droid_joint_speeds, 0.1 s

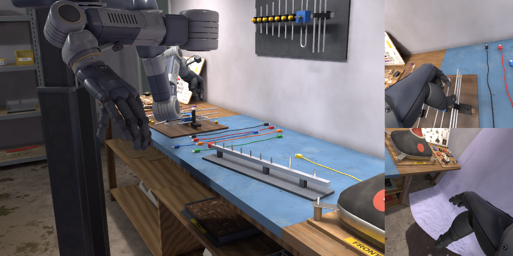R joints 5 88 87 124 -55 -104 -103, 291 -459 264, 0 0 -100, 94 -34 0, 96, tips 15 -12 123, 21 106 124, 4 106 125, -13 107 122, -28 104 102. L joints 59 16 35 111 13 -92 -14, 173 593 155, 20 -4 -98, -28 -96 -2, 13, tips 15 -27 124, 15 -66 125, 6 -44 75, -10 -40 66, -21 -39 60. Torso joints 582. Base. Camera 604 -1095 452, -26 93 -24, 97 26 -4

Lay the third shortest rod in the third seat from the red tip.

[0.00, 0.00, 0.00, 0.00, 0.00, 0.00, 0.00, 0.00, 0.000, 0.000, 0.000, 0.000, 0.000, 0.000, 0.000, 0.000, 0.000, 0.000, 0.000, 0.000, 0.000, 0.000, 0.000, 0.32, 0.32, 0.18, -0.38, -0.24, 0.18, 0.08, 0.87, 0.000, 0.000, 0.000, 0.000, 0.000, 0.000, 0.000, 0.000, 0.000, 0.000, 0.000, 0.000, 0.000, 0.000, 0.000, 0.000, 0.000, 0.000, 0.00]
